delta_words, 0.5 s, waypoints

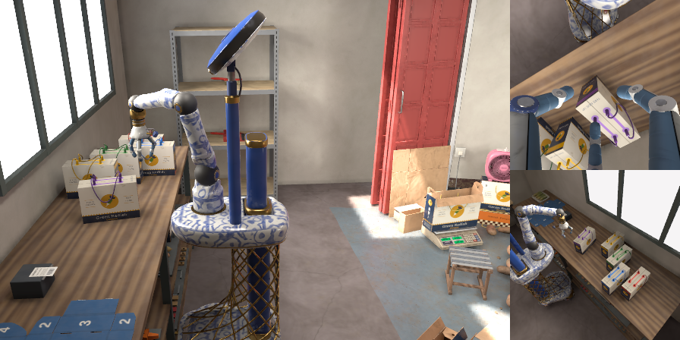R -539 712 2030, 0 100 -2, -82 -1 -57, 70, tips 0 -43 145, 38 22 146, -37 22 146. Base. Camera 1039, 0 36 93, 100 1 0

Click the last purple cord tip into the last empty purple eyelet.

done
